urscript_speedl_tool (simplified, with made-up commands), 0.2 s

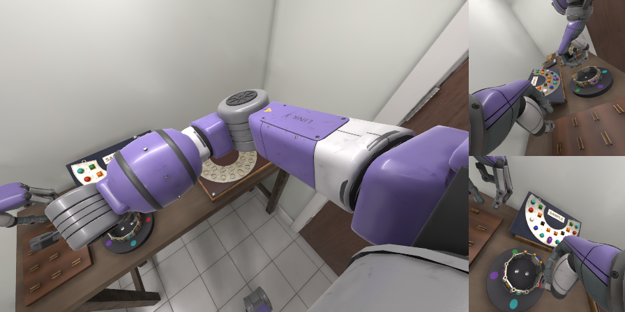R -249 453 174, 2 100 -6, -32 7 94, 0, tips 17 41 107, 19 54 109, 6 44 74, -10 40 66. L -455 432 164, 12 98 16, -60 20 -78, 16, tips 15 -31 124, 24 -61 125, 6 -62 125, -10 -40 66. Base. Head -34 52. Camera 506, 0 79 62, 100 0 0

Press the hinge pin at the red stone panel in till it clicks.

right: speedl(in_tool([0.001, 0.000, 0.006, 0.00, 0.00, 0.00]), a=5)
right: rq_move(255)
right: set_thumb([0.005, 0.012, -0.015])
right: set_index([0.005, -0.020, -0.016])
right: set_middle([0.000, 0.000, -0.011])
right: set_ring([0.000, 0.000, -0.008])
left: speedl(in_tool([0.000, 0.000, 0.000, 0.00, 0.00, 0.00]), a=5)
left: rq_move(213)
left: set_thumb([0.000, 0.000, 0.000])
left: set_index([0.000, 0.000, 0.000])
left: set_middle([0.000, 0.000, 0.000])
left: set_ring([0.000, 0.000, 0.000])
set_base([0.000, 0.000, 0.00])
set_head([0.00, 0.00])
